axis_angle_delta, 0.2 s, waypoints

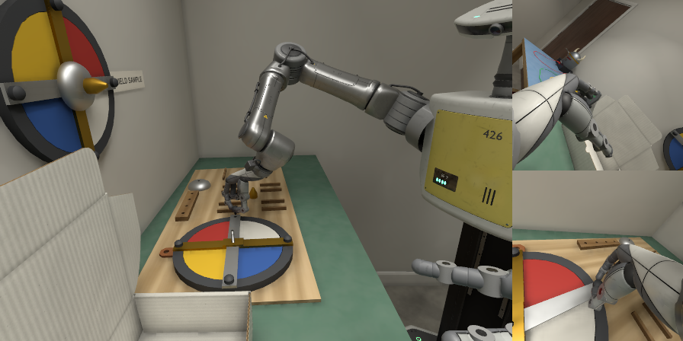R 605 -303 57, 23 8 -97, 46 -88 3, 7, tips 17 34 122, 19 66 124, 7 48 72, -11 45 64. L 538 297 249, 81 -59 2, -58 -81 -9, 104, tips 9 10 133, 25 -112 135, 6 -113 135, -11 -113 131. Base. Camera 747 447 452, -26 -90 -34, -96 29 -4

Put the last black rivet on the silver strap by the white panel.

right position: 0.2 -0.1 -1.0; rotation: -0.47 -0.58 0.67 0.6; gripper: 0.0; thumb: 0.1 0.3 0.0; index: 0.0 -0.3 -0.1; middle: 0.0 0.0 0.0; ring: 0.0 0.0 0.0
left position: 0.0 0.0 0.0; rotation: 0.10 -0.99 0.03 0.1
base: 0.0 0.0 0.0
